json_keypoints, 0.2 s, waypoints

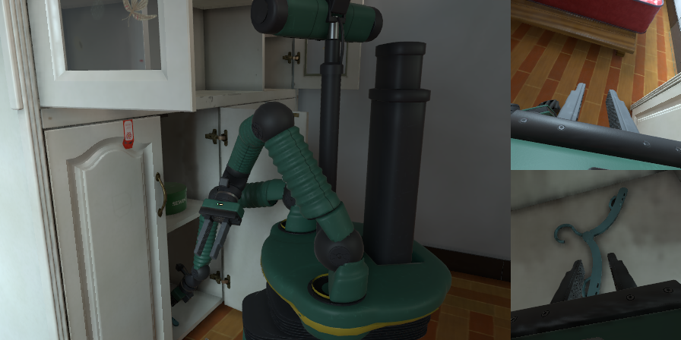R 527 -510 104, 54 -36 -76, -56 -83 0, 40. L 357 28 586, 38 61 -70, 85 -53 0, 36. Base. Camera 342 987 1031, -12 -97 -23, -99 12 0
{"right": {"points": [463.0, -466.7, 195.2, 544.2, -485.1, 103.7, 510.6, -535.2, 103.8]}, "left": {"points": [311.6, -45.4, 669.7, 380.6, 13.2, 586.1, 332.7, 42.9, 586.3]}, "base": [0.0, 0.0, 0.000]}

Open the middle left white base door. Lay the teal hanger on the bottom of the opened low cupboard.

{"right": {"points": [420.9, -438.3, 216.1, 501.6, -456.2, 124.1, 468.1, -506.2, 124.1]}, "left": {"points": [311.4, -45.2, 669.8, 380.5, 13.3, 586.2, 332.7, 43.0, 586.3]}, "base": [0.0, 0.1, 0.000]}
